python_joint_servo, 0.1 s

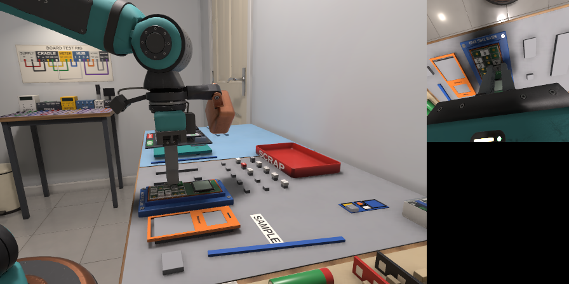R joints 12 -10 122 0 68 -18, 523 -99 44, 0 0 -100, -11 99 0, 14. Camera 547 -539 211, 12 96 -24, 99 -13 -2
arm.servo_j([0.211, -0.168, 2.122, 0.002, 1.186, -0.321])
arm.gripper.move(0.014)

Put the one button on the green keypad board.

arm.servo_j([0.211, -0.164, 2.127, 0.002, 1.176, -0.320])
arm.gripper.move(0.013)
